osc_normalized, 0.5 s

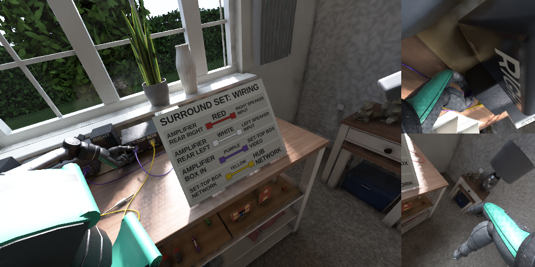R 535 -41 198, 0 1 -100, 100 0 0, 96, tips 15 -12 123, 21 106 124, 4 106 125, -13 107 122, -28 104 102. L 286 712 57, 97 -20 -14, 13 -7 99, 7, tips 14 -38 123, 22 -60 125, 6 -60 125, -10 -43 56, -22 -42 51. Base. Head 46 25. Camera 168 65 460, 52 65 -55, 70 -70 -17

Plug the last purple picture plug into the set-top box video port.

[0.000, 0.000, 0.000, 0.000, 0.000, 0.000, -1.00, 0.000, 0.000, 0.000, 0.000, 0.000, 0.000, 0.000, 0.000, 0.000, 0.000, 0.000, 0.000, 0.000, 0.000, 0.000, 0.002, 0.029, 0.005, 0.000, 0.000, 0.000, 1.00, 0.000, 0.007, 0.004, 0.000, 0.000, 0.000, 0.000, 0.005, -0.006, 0.000, 0.000, 0.000, 0.000, 0.000, 0.000, 0.000, 0.000, 0.000, 0.000, 0.000]
